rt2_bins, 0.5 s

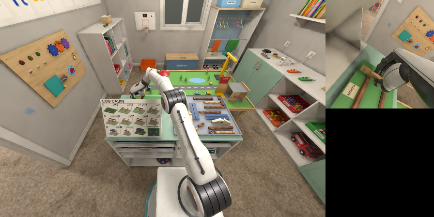R 732 376 87, 0 0 -100, 3 100 0, 17, tips 22 46 177, 34 84 178, 9 84 178, -14 60 80, -31 59 72. Base. Head 0 48. Camera 21 158 773, 67 0 -74, 0 -100 0

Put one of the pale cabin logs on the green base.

0 129 128 127 128 128 128 250 128 128 128 128 128 128 128 128 128 128 128 128 128 128 128 160 128 128 128 128
